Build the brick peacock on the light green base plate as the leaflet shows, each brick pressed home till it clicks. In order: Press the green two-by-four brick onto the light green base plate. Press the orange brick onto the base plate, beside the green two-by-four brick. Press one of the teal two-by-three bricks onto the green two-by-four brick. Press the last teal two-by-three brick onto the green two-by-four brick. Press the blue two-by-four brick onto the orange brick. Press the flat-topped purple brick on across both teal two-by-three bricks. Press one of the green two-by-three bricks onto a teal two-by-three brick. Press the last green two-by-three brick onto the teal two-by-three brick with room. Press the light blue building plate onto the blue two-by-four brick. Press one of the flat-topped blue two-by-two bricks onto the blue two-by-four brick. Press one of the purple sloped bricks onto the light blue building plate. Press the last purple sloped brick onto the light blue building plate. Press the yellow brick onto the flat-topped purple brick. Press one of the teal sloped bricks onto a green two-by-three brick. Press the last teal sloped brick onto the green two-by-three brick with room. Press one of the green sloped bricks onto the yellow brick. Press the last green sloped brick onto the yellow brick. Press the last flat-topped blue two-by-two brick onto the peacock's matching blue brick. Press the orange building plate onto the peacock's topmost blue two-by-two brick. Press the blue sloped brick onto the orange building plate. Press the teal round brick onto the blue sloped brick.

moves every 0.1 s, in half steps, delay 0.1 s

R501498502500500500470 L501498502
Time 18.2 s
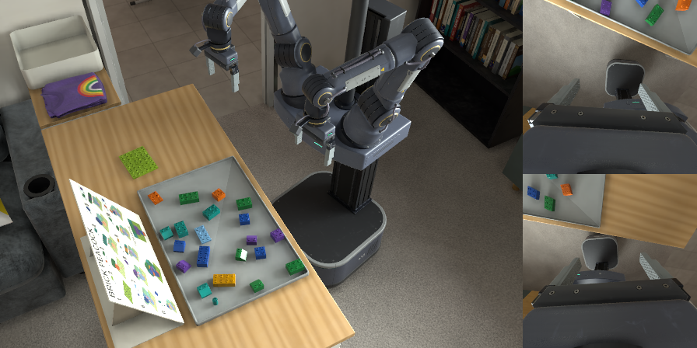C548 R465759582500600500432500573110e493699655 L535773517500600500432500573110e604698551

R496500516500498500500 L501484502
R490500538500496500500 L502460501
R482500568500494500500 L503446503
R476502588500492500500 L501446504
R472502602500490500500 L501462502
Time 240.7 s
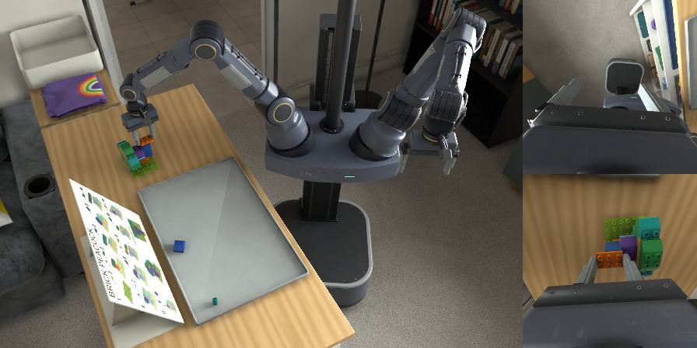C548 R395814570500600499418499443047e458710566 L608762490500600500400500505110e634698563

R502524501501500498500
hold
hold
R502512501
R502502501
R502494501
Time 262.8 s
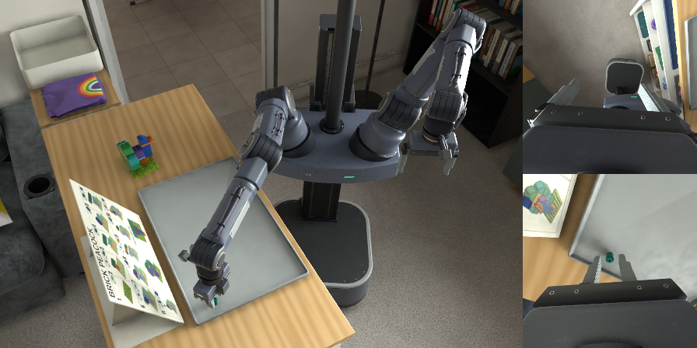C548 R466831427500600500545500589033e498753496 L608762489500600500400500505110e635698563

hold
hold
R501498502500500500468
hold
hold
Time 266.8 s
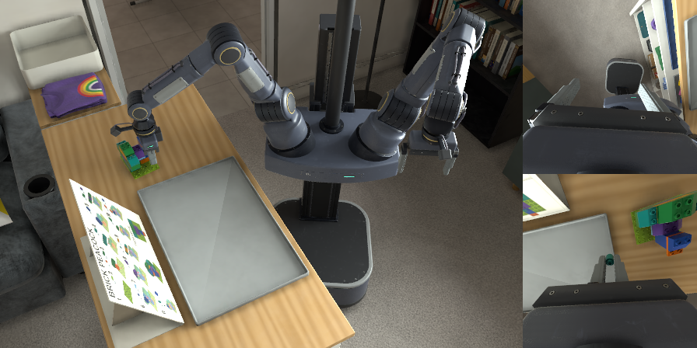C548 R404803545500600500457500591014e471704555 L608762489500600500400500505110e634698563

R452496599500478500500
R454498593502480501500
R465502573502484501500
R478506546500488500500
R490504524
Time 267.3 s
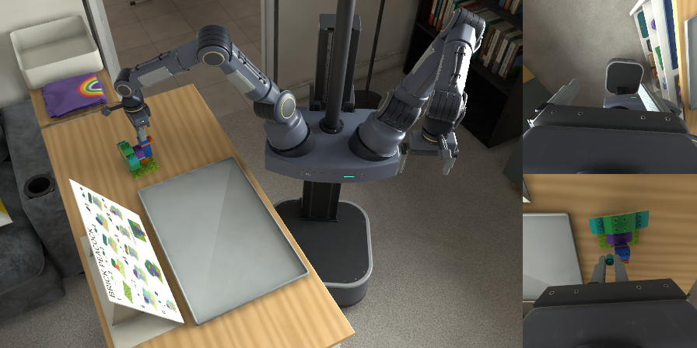C548 R394803564500600500444500583014e462709557 L608762490500600500400500505110e634698563

hold
hold
hold
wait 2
R503500503
R503504503
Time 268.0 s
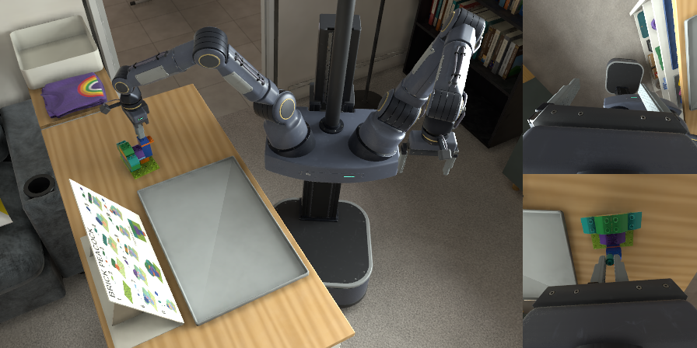C548 R393804566500600500443500582014e462709557 L608762490500600500400500505110e634698563

R501506502
R501506502
R501504502
R502504501
hold
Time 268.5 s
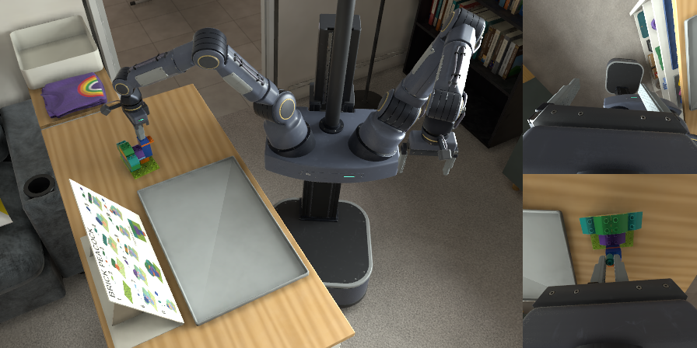C548 R393805566500600500443500582014e461710556 L608762490500600500400500505110e634698563

R501502502
R502500501
R504500501
hold
R504498505
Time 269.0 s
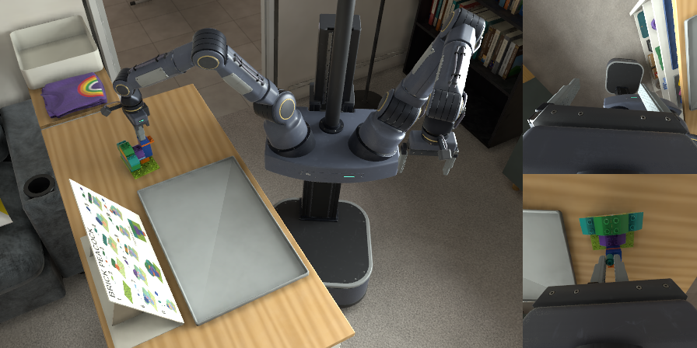C548 R393806566500600500443500582014e461710556 L608762490500600500400500505110e634698563

R502498506
R499500504
R498500501
R499500498
R500504500
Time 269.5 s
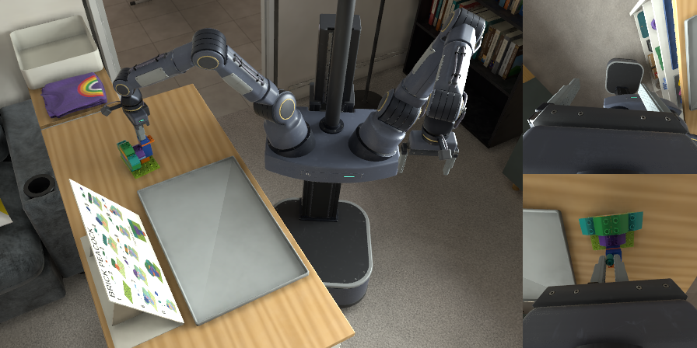C548 R393806566500600500443500582014e461710556 L608762490500600500400500505110e634698563

R502508501
R502510501
R502508501
R502508501
hold
hold
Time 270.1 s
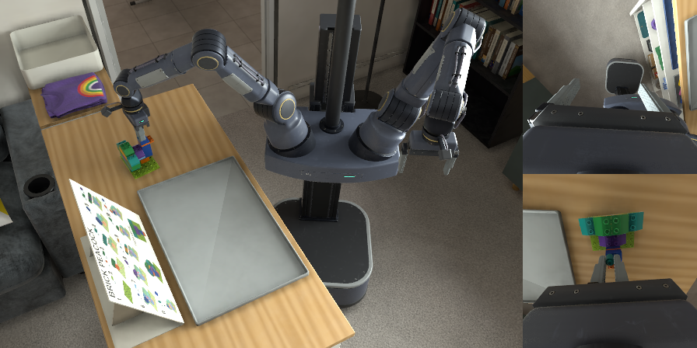C548 R393807566500600500443500582014e460710556 L608762490500600500400500505110e634698563

R502504501
R502500501500500500512
hold
hold
R502498501
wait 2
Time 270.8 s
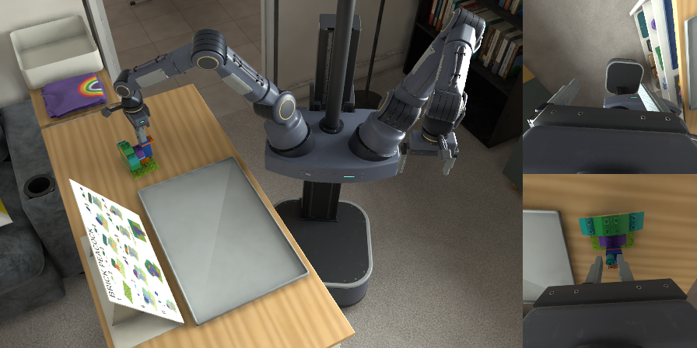C548 R393807566500600500443500582026e461710556 L608762490500600500400500505110e634698563

hold
R501476502
R505452503500500500511
R520436503
R537430504500500500532
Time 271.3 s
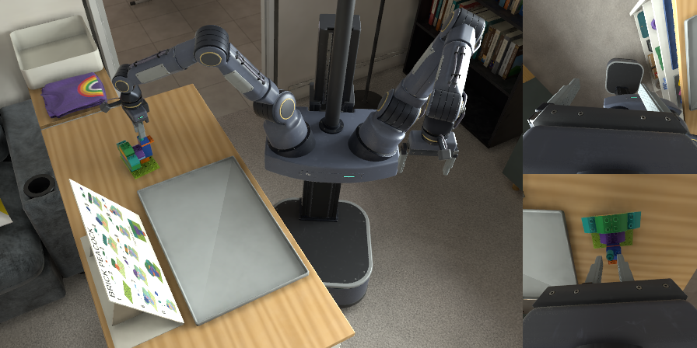C548 R396797566500600500443500582041e465706560 L607762489500600500400500505110e634698563

R558430506
R571438508500500500522
R565450508
R550462506
R526480505
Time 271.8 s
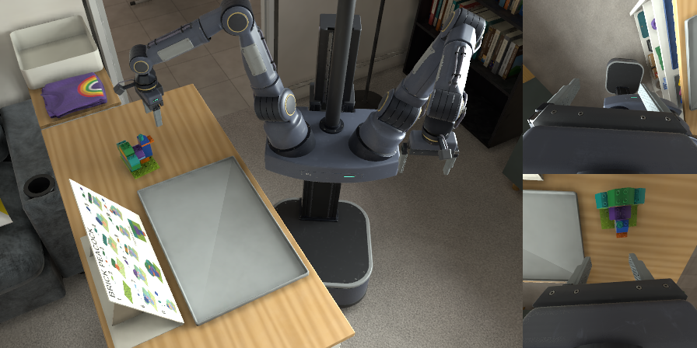C548 R410783568499600500443500582070e481698585 L608762490500600500400500505110e634698563

hold
hold
R502498499
R502498501
hold
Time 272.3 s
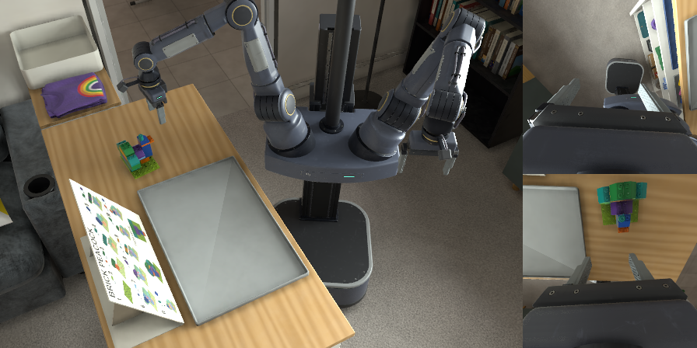C548 R411783568500600500443500582070e482698587 L608762490500600500400500505110e634698563

hold
hold
hold
hold
hold
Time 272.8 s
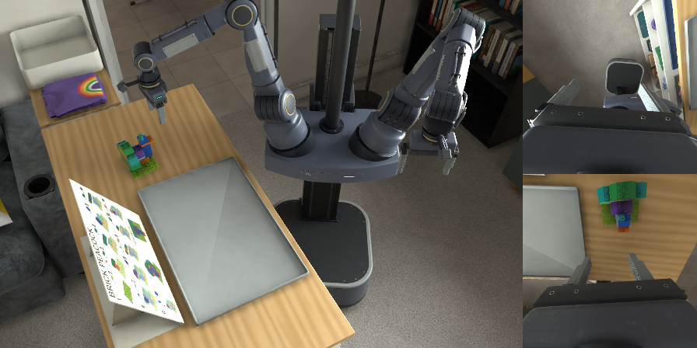C548 R411783568500600500443500582070e482698587 L608762490500600500400500505110e634698563

hold
hold
hold
hold
hold
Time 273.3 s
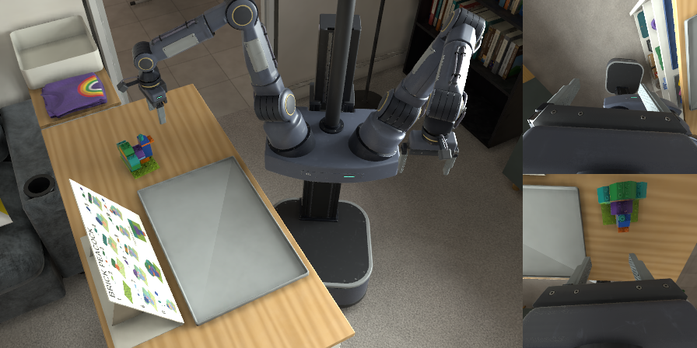C548 R411783568500600500443500582070e482698587 L608762490500600500400500505110e634698563

done
